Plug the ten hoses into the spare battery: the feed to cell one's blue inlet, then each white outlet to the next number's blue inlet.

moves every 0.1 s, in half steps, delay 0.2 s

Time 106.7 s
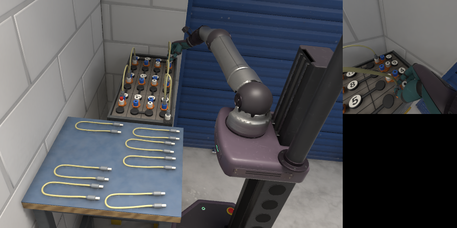C538 R510682610455583467447505584002t516534624i517558625m507545562r490543556l478542551e554614521

R504506501
R506510499
R504514498
R505516496
R504520495
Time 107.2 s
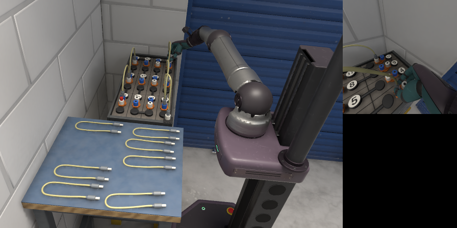C538 R510682611455583467447505584002t517534624i517558625m507545562r490543556l478542551e554615521

R504522495
R502526494
R502526494t499517494
hold
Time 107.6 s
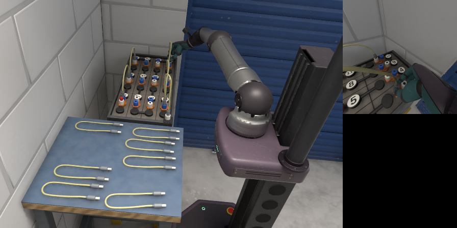C538 R510683611455583467447505584002t519534624i517558625m507545562r490543556l478542551e555616521

hold
hold
hold
R501504496500500500500t498513496i502487496
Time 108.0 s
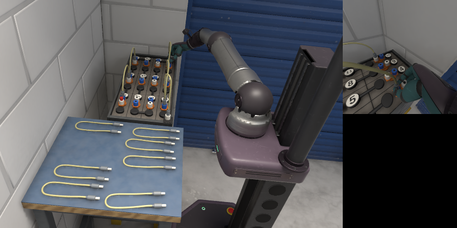C538 R510684611454583467447505585002t519534624i517558625m507545562r490543556l478542551e555617522

R500494497502500501500t499504499i500496499
R498482496503500502500t500499500i500501500
R496472495505500504500t500497500i499503500
R496466495505500504500
R496464495508500503500
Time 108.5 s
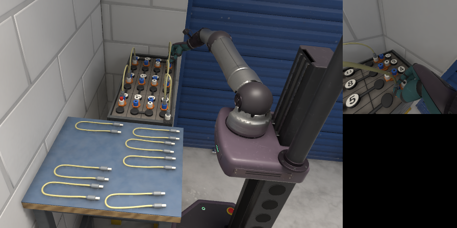C538 R510684611454583467447504585004t519533624i517559625m507545562r490543556l478542551e555616521

R498474496
Rt499500500i500501500m500500502r500499502l500499501
Rt498499500m500497504r500500504l501497503
Rt497499500i499502500m500500506r500498506l500499504
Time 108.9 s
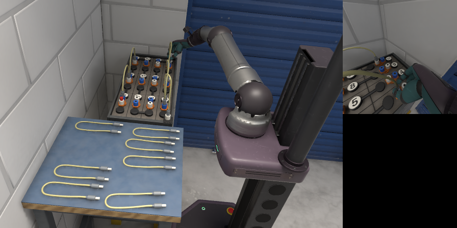C538 R510680610453583470447500585007t519531624i516562625m507545562r490543556l478542551e554610520

Rt497499500m500498506r500499503l500499503
R500498497m500500507r500500502l500501504
Rr500500502l501499504
Rl501499504
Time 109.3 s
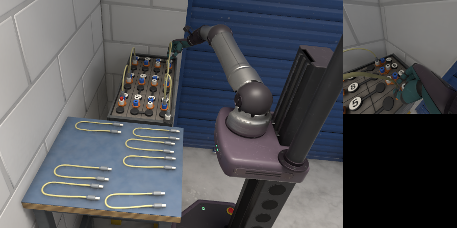C538 R509679610453583470447500585008t516530624i515564625m507544568r490541561l478540555e554609520

Rt499504500i500495500m499501502r500499504
R502496497r500499503
Ri501494500
Rt500504500i501494500
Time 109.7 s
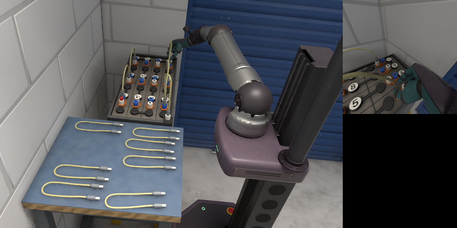C538 R509679610453583470447500585007t515531624i515563626m507543573r490541564l479539559e554609520

R502496497i500494500
Rt500504500i500494500
R501502498t500504500i501494499
R502510497t500505500i500496499
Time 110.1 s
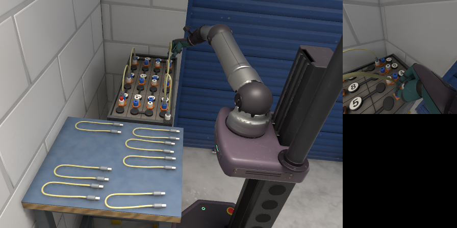C538 R510679610453583470447500585000t515535624i516556626m506544574r490540566l479539560e554609520

R502520497t500507499i500498499
R504530495t500507498i501492498
R504540495t501509497i502488497m500500498r500500498l500501498
R504548495t500510496i502487496m501500497r500500497
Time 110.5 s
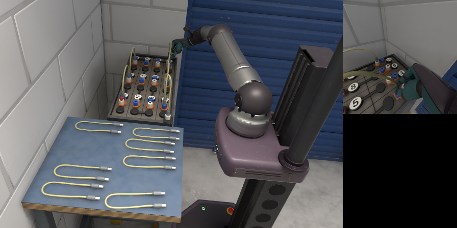C538 R510679610452583470447500585000t515536625i516554626m506544574r490540566l479539560e554609520

R503554492t499512496i502486495l501500497
R504560491t499514495i502486495m500500497r500500497l501500498
R504562491t499516495m500500497r500500497l500500498
Rt499518494i503485494m500500497l500500498
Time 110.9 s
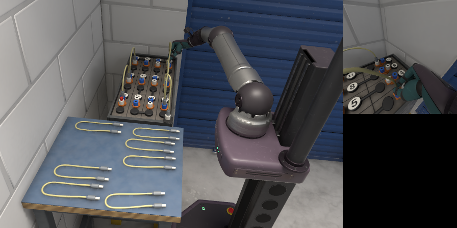C538 R510680610451582471447498585000t517535625i517552626m507544572r490540564l479540557e555611521

R504552491t499519494i503484493m500500497r500501498l500501498
R502532494t499520494i502482493m500500497r500501498l501501498
R499516494t497520493i500480491m500500497r500501498
R500504497t499521493i503478491m500501498r500501498l500501498
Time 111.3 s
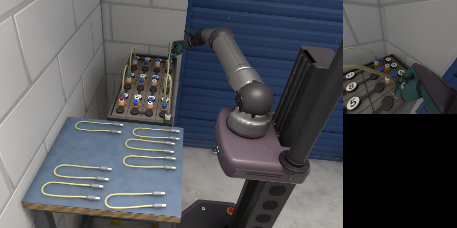C538 R510681611451582472447497585000t520536624i521553626m506544568r490540561l479540555e555612521

R500494497
Rt500522492i504476490m500501498r500501498l500501498
hold
hold
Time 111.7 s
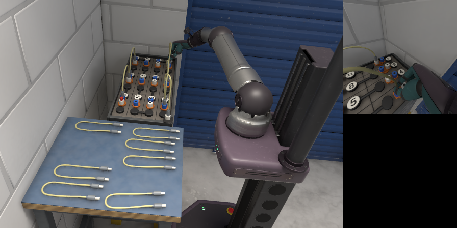C538 R510681611452583471447499585000t517536625i516553626m506544565r490542558l479541553e555611521

Rt500523491m500500499r499501499
hold
hold
R506484499t500520492i503479491m500500501
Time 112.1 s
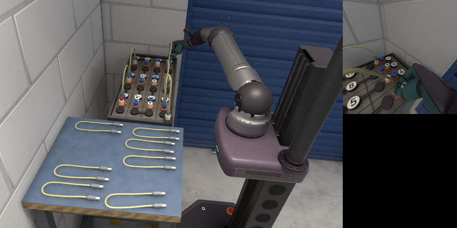C538 R510681611453583470447500585000t518536625i517553626m506545563r490543557l478542551e555611521

R510472500502502501500t499509496i501492496m500499505r500500502l501499503e496484495
R516458499503504500500t498496499i499507499m500500506r500498506l501497505
R520446497t499492500i499511499m500498508r500498508l500498504
R522438491503504500500t500491500i498513499
R522444481501504498500i499508500m500499504r500499503l500500502
